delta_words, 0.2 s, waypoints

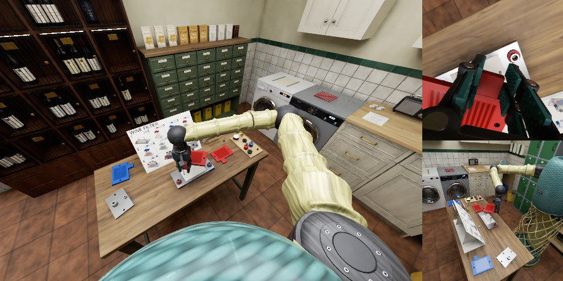R -141 634 441, 0 100 0, -99 0 11, 31. Base. Camera 818, 0 70 71, 100 0 0

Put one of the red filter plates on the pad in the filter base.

R right 19 down 8 away 1 ccw 19 close 10 B500500500
